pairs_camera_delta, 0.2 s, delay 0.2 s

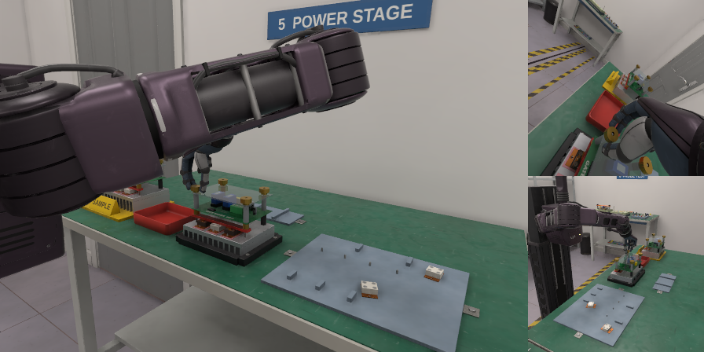R -145 21 736, -2 97 24, -76 -17 63, 23, tips 13 22 105, 20 57 105, 5 57 105, -8 35 48, -18 34 44. Base. Camera 324, 2 -97 -24

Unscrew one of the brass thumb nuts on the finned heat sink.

position x=-2 y=+0 z=-1 rotation rx=-0.8 ry=+35.1 rz=+8.7 grip=+2 thumb thumb_x=+0 thumb_y=-1 thumb_z=+0 index index_x=+0 index_y=+1 index_z=+0 middle middle_x=+0 middle_y=+1 middle_z=+0 ring ring_x=+0 ring_y=+0 ring_z=+5 little little_x=+0 little_y=-1 little_z=+4 | base forward=+0 left=+0 turn_left=+0.0
